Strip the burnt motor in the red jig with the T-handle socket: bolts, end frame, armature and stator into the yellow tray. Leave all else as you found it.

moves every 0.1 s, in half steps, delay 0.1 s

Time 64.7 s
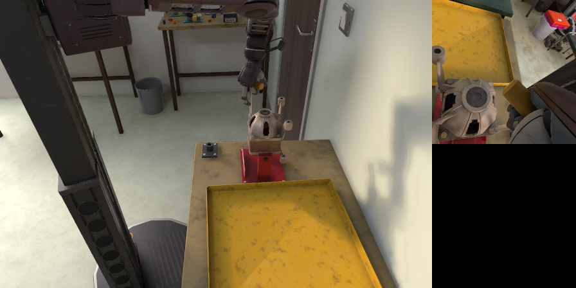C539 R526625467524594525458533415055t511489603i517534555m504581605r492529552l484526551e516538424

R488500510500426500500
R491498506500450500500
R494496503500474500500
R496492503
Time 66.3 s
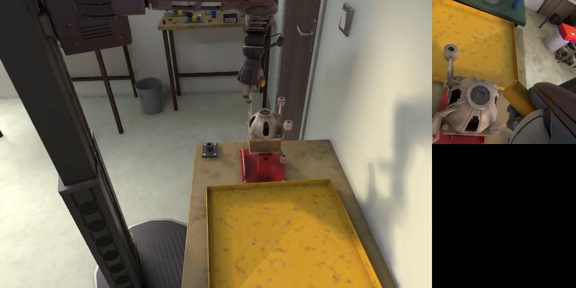C539 R526623465529594518438533429055t511489603i517534555m504581605r492529552l484526551e516538422

R497500482500612500500e505508469
R493498483500612500500e508506462
R487498484500612500500e508504454
R483498487500612500500e508498450
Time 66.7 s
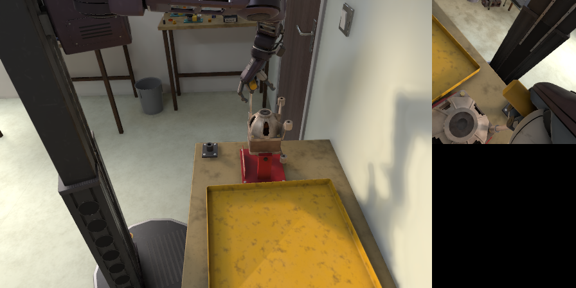C539 R525623460533594491406533498055t511489603i517534555m504581605r492529552l484526551e518540414

R482498489500612500500e506490450
R481498493500610500500e504488453
R479498496500612500500e504482455
R478500500500612500500e503484459
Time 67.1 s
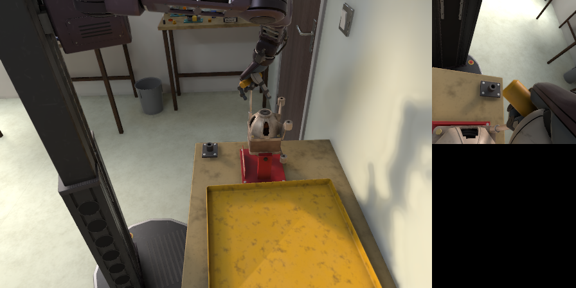C539 R521623458516594469435533568055t511489603i517534555m504581605r492529552l484526551e519537404

R478498504500610500500e502484463
R481496507500604500500e501478480
R482498511500602502500e500494478
R482498515500602502500e496526462
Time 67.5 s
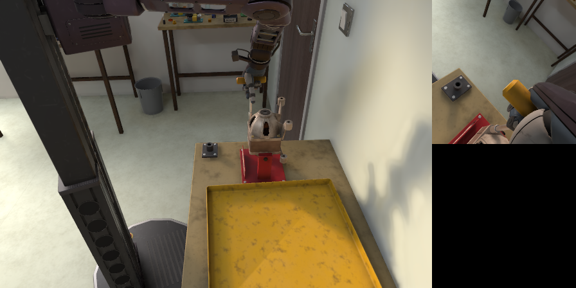C539 R517623459489594467501533594055t511489603i517534555m504581605r492529552l484526551e519534399

R486500515500604500500e491552461
R494498515502604498500e492542475
R494500515502596498500
R495498517502574498500
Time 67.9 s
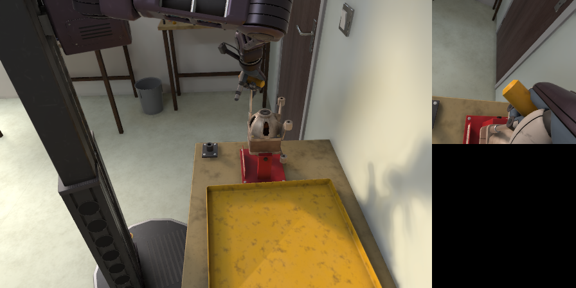C539 R514623462470594483564533569055t511489603i517534555m504581605r492529552l484526551e518543393

R498498513500552500500
R499500506500530500500
hold
R496500503
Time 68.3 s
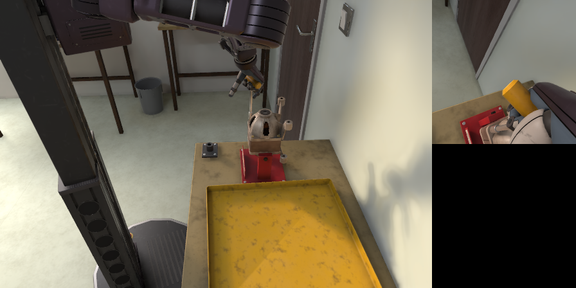C539 R514623464467594491580533551055t511489603i517534555m504581605r492529552l484526551e517546394

R496502503
R498504500
R498506500
hold
